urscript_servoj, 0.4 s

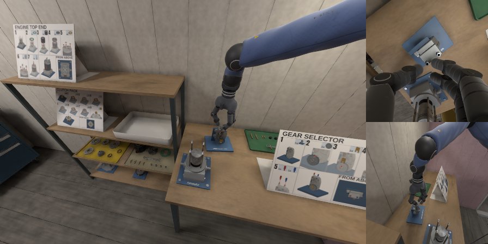R joints 127 20 -123 109 -61 26 -66, 714 -42 1013, 0 0 -100, -48 -88 0, 13, tips 0 -19 176, 15 17 178, -15 17 178. Torso joints 623. Base. Camera 140 19 1452, 76 21 -62, 27 -96 0
servoj([2.2135, 0.3487, -2.1544, 1.9040, -1.0571, 0.4556, -1.1449])
rq_move(233)
set_thumb([0.000, -0.019, 0.176])
set_index([0.015, 0.017, 0.178])
set_middle([-0.015, 0.017, 0.178])
set_torso([0.623])
set_base([0.000, 0.000, 0.0000])

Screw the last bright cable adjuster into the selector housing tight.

servoj([2.2428, 0.3292, -2.2255, 1.9153, -0.9805, 0.4625, -1.8732])
rq_move(252)
set_thumb([0.000, -0.012, 0.176])
set_index([0.015, 0.010, 0.178])
set_middle([-0.015, 0.011, 0.178])
set_torso([0.624])
set_base([0.000, 0.000, 0.0004])
